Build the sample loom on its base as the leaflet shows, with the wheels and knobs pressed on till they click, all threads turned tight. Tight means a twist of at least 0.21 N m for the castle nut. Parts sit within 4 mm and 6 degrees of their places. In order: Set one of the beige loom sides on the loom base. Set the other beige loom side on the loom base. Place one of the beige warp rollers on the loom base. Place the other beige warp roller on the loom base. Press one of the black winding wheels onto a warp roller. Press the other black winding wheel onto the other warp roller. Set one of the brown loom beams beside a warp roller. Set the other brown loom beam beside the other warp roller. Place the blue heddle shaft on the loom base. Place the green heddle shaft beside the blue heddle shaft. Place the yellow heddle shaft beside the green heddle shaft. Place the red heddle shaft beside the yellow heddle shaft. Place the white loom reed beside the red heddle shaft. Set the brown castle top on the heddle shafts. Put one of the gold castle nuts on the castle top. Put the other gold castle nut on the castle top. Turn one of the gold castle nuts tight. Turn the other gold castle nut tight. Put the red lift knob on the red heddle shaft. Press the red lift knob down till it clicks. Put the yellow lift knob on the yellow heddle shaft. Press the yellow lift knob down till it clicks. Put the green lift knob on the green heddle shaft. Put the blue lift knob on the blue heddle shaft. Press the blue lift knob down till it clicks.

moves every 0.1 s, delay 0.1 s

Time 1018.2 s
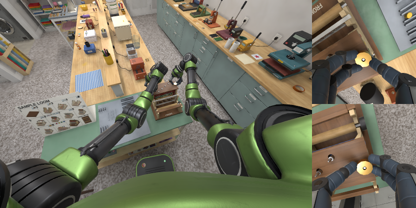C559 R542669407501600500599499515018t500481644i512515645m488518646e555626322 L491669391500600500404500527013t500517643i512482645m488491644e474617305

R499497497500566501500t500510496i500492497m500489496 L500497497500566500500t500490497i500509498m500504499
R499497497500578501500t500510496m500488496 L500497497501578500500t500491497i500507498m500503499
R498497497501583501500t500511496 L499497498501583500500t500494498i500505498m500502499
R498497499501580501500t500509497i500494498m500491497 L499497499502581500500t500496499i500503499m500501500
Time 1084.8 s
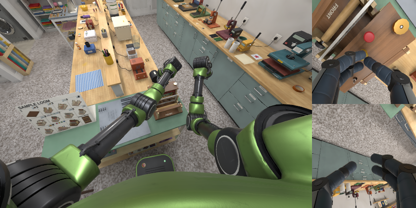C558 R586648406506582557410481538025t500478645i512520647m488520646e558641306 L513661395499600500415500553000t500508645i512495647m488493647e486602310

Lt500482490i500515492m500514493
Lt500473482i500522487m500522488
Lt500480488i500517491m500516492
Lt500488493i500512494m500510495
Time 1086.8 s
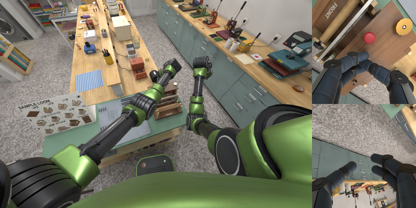C558 R586648406506582557410481538025t500478645i512520647m488520646e558641306 L513664395500600500415500553000t500500640i512500644m488499643e486602310

Lt500492496i500507497m500507498
Lt500482488i500516491m500515492
Lt500479486i500518489m500517491
hold
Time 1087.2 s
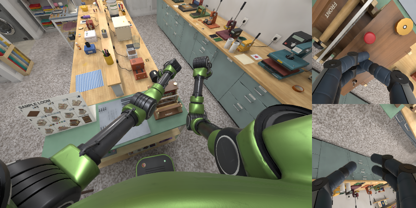C558 R586648407506582557410481538025t500478645i512520647m488520646e558641307 L513664396500600501415499553000t500500640i512501643m488500642e486601311

Lt500480487
hold
L497504496t500479487i500519489
L497499496
L497494497
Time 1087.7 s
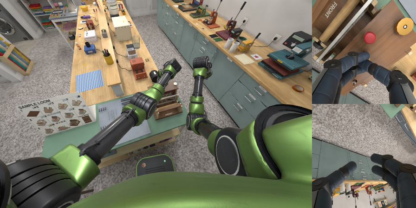C558 R586648407506582557410481538025t500478645i512520647m488520646e558641307 L513664396500600500415500553000t500499640i512501643m488500642e486601311

L497490497t500481488i500518490
L498490497t500489493i500510494m500509495
Lt500507502i500493501m500493501
L499495496t500520505i500482503m500483503
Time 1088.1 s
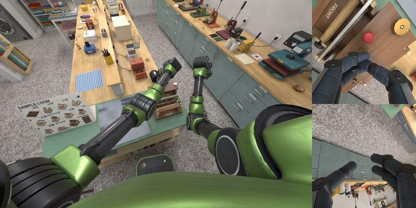C559 R586648406506582557410481538025t500478645i512520647m488520646e558641306 L513662395500600500415500552000t500499640i512500644m488499643e486603309

Lt500520505i500482502m500483503
hold
Li500493501
hold
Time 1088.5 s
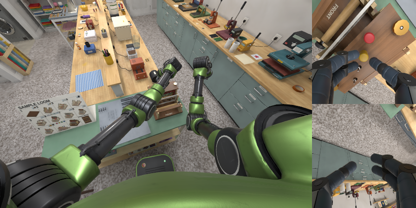C558 R586648406506582557410481538025t500478645i512520647m488520646e558641306 L513661395499600500415500553017t500518645i512484646m488484646e486603310

hold
hold
R487505493502502503500 L489493497501497500500
R474512486503504506500 L477489495501493500500
R456522478504506511500 L455490492501488500500
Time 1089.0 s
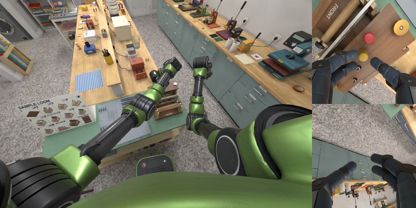C558 R586648406506582557410480538025t500478645i512520647m488520646e558641306 L513661395499600500415500552021t500520645i512481647m488481647e485604309

R443528471506507514500 L436494489500485501500
R433533465507509517500 L420499486499483501500
R428536462507510519500 L412500485499483502500
R427536460507511520500 L409501483499484502500
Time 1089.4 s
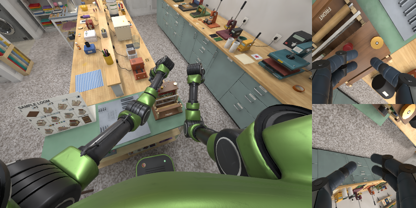C559 R570656399500579561416467543025t500478645i512520647m488520646e553647296 L497659393499600500408499540021t500520645i512481647m488481647e477614307

R426536460506511521500 L408501482500484502500
R426534459505511521500 L409502481500485502500
R425532458504512522500 L408502481501485502500
R425530456502513522500 L408501479501485502500
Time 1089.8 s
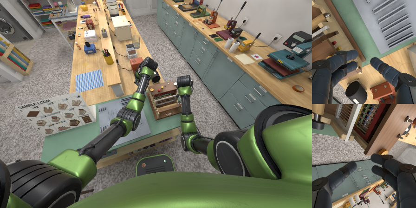C558 R548667388492573567431447549025t500478645i512520647m488520646e550652281 L470659388498600500403498524021t500520645i512481647m488481647e464625303

R424528455500514523500 L408501479501486502500
R424527454498516523500 L409501477502486501500
R424525454496516523500 L409501476502487501500
R424524454493517522500 L410501475503487501500
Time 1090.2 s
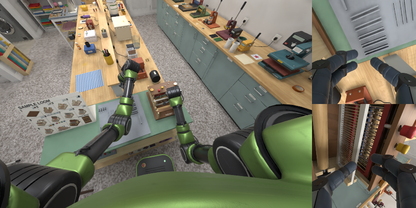C558 R528675377486570570449434555025t500478645i512520647m488520646e549655268 L445660383496600501401496511021t500520645i512481647m488481647e452632299

R424523453490518521500 L410500474503487501500
R424523454486519519500 L411500473503488502500
R424523454484519516500 L411500472503488502500
R423523454481520514500 L411500472504488502500
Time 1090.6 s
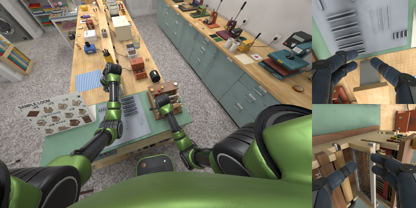C558 R503683362484572568480430569025t500478645i512520647m488520646e549656264 L414660375495600503400496495022t500520645i512481647m488481647e440636294

R423522454479520511500 L411500471504488502500
R423521454478520509500 L412500470505489502500
R423520453477520507500 L413499468505489502500
R423519453477520506500 L415499468506490502500
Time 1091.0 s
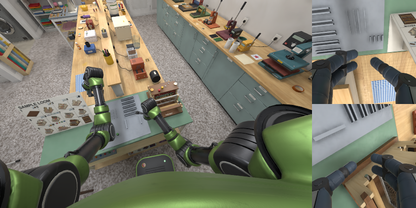C558 R482690349487581558502442582025t500478645i512520647m488520646e543655268 L391661368494600506401495484022t500520645i512481647m488481647e430638289

R423518453477521505500 L420499469506491502500
R423517453478521505500 L432499473505492502500
R423517453478522504500 L446499477504494502500
R423517453478523504500 L466499485
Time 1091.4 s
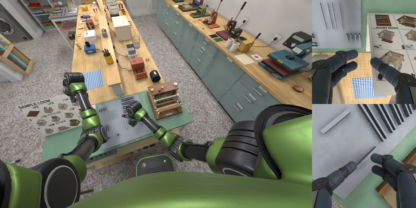C558 R457697333494593537526465590025t500478645i512520647m488521646e531651274 L362661358491599512404495473022t500520645i512481647m488481647e421639285

R425517454479524503500 L482498491
R428518456479525502500 L494498496501499501500
R435519461480525502500
R450520471483522501500
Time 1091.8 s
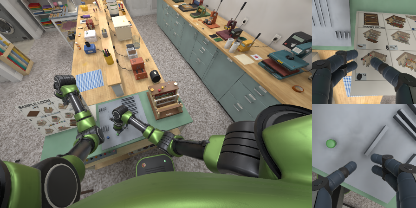C558 R434703319498599517549486586025t500478645i512520647m488521646e517645278 L354661355490599514405495470022t500520645i512481647m488481647e418639283

R466519481487517501500
R482514490492510501500
hold
R498503498498502501500
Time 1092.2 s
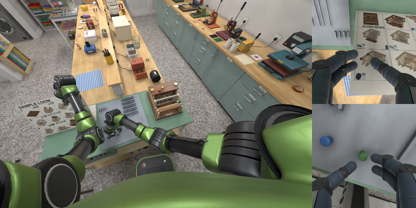C558 R421709311501600501565499576025t500478645i512520647m488521646e508639281 L354661355490598514405494469022t500520645i512481647m488481647e418639283

hold
hold
hold
hold
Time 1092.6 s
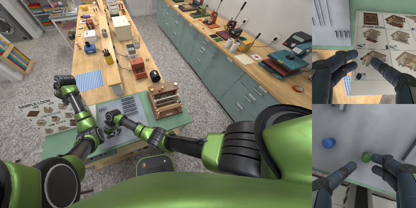C558 R420710310500600500567500575025t500478645i512520647m488521646e507639282 L354661355490598514405494469022t500520645i512481647m488481647e418639283

hold
L502499500
R502499500 L503499500
L504499501
R502499500 L503498500
hold
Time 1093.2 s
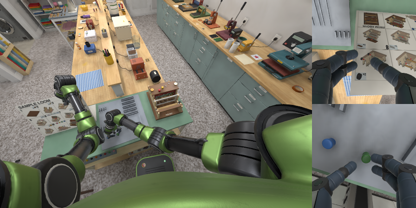C558 R420710310500600500566500575025t500478645i512520647m488521646e507639282 L354661355490598514405494469022t500520645i512481647m488481647e418639283

hold
hold
R501506499
R501513499501501500500
R501518499
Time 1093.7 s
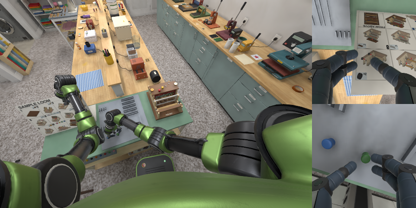C558 R420710311500600500566500575025t500478645i512520647m488521646e507639282 L354660355490598514405494469022t500520645i512481647m488481647e418639283

R501518499
R501513499
hold
R502503499
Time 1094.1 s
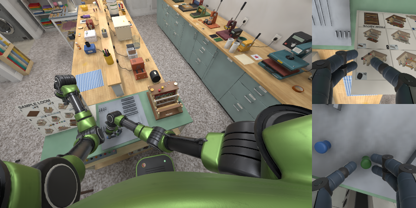C558 R420716311500600500567500574025t500478645i512520647m488521646e505638282 L354660355490598514405494469022t500520645i512481647m488481647e418639283

Rt500504500i500495500m500496500
Rt500505500
Rt500505500i500495500m500495500
Rt500505500i500494500m500495500
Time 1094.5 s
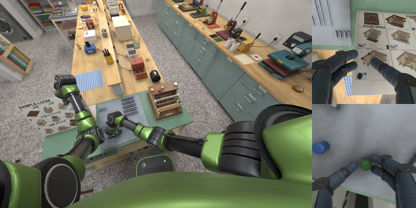C558 R420717311500600500567500574021t500480646i512518647m488519646e505638282 L354660355490598514405494469022t500520645i512481647m488481647e418639283

Rt500505500i500494500m500495500
Rt500505500i500494500m500495500
Rt500504498i500496498m500497499
Rt500512494i500491495m500491496
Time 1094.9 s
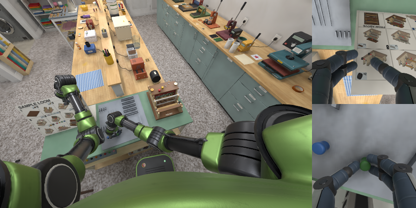C558 R420717311500600500567500574011t500485646i512513648m488514647e505638283 L354660355490598514405494469022t500520645i512481647m488481647e418639283

Rt500519490i500485493m500486494
Rt500520490i500485493m500484493
hold
hold
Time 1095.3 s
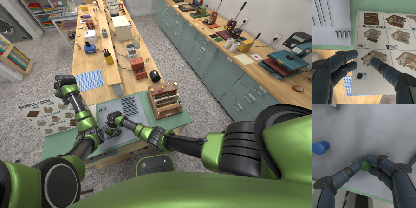C558 R420717311500600500567500574008t500488644i512511646m488514646e505638283 L354660355490598514405494469022t500520645i512481647m488481647e418639283

R503486502499503500500m500483493
R508474508499507500500
R519462522499515500500
R531458536499522499500
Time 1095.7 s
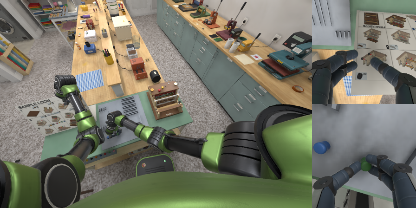C558 R421714311500600500569500573008t500488644i512511646m488514646e507639282 L354660355490598514405494469022t500520645i512481647m488481647e418639283

R543457548498526499500 L502499499
R550458555499528498500
R554459558499528498500
R555460559500528498500
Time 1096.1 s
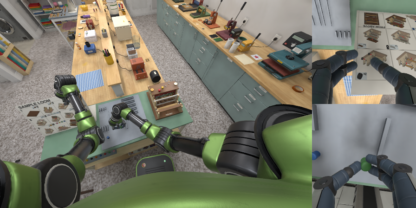C558 R431702324500600498584501554008t500488644i512511646m488514646e516643283 L354660355490598514405494469022t500520645i512481647m488481647e418639284

R556461558500528499500
R557461558501527499500
R559461557501527499500
R560461556501528499500
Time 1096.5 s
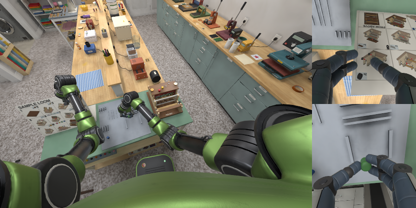C558 R447690342501600498596500527008t500488644i512511646m488514646e524646286 L354661355490598514405494469022t500520645i512481647m488481647e418639283

R561461555501528499500
R561461555501529499500
R561462554501529499500t500517492m500483492
R562462554500529499500
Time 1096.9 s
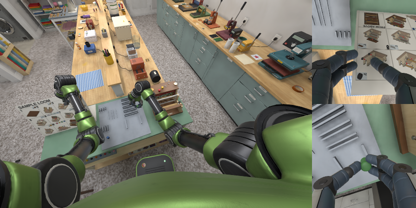C558 R465678360501600498600499498008t500488644i512511646m488514646e530645291 L354661355490598514405494469022t500520645i512481647m488481647e417639283

R563462553501529499500
R564463553501530500500
R566466552501530500500
R568468551501531500500
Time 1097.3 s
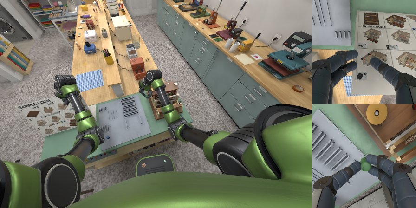C558 R481668374501600498596499471008t500488644i512511646m488513646e534643298 L354661355490598514405494469022t500520645i512481647m488481647e417639283

R570474550501531499500
R571480549502532499500
R568486545502532499500
R561491539501532499500
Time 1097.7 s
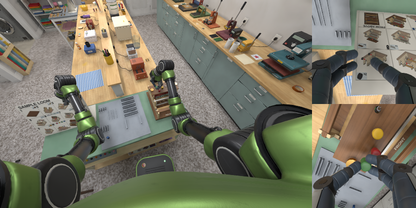C558 R504658392500600499579499439008t500488644i512511646m488513646e539639306 L354661355490598514405494469022t500520645i512481647m488481647e417639283

R546500528501525499500
R529508517501518499500
R515510507
hold
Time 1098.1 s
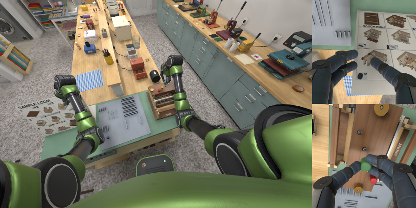C558 R520657402500600499558499419008t500488644i512511646m488513646e544637311 L354660355490598514405494469022t500520645i512481647m488481647e417639283

R502503500500502500500
hold
hold
hold
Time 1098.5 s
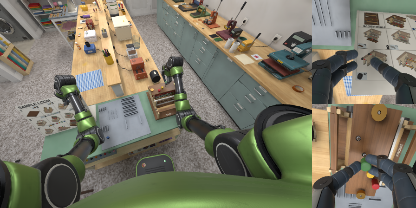C558 R521659403501600499555499416008t500488644i512511646m488513646e544638310 L354660355490598514405494469022t500520645i512481647m488481647e417639283

hold
hold
R501499498m500482492
hold
hold
R501499498
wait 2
R500508499498500498500
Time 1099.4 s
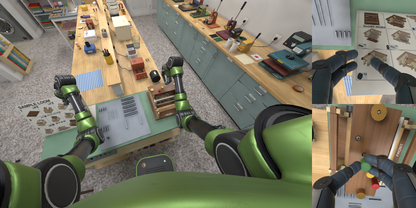C558 R521659403500600499555499416008t500488644i512511646m488513646e544638310 L354661355490598514405494469022t500520645i512481647m488481647e417639283

R500516500496500496500
R500521500
R501519500
hold
